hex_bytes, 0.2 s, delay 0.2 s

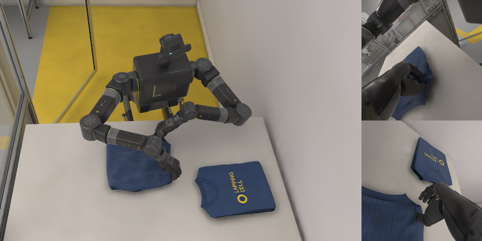R 66 1597 1036, -10 100 2, 98 10 -18, 36, tips 15 21 124, 21 72 125, 4 72 125, -13 73 122, -27 75 109. L 31 1599 1256, -7 100 -5, 97 8 21, 3, tips 15 -49 122, 21 -69 125, 4 -65 126, -13 -62 121, -28 -64 109. Base. Camera 2465, 6 76 65, 100 -8 0

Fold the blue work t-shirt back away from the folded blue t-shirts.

7F780B8438137F181E9FC800800800800800800800800800800800800800800800800800800800800800FF4800800800800800800800800800800800800800800800800800800
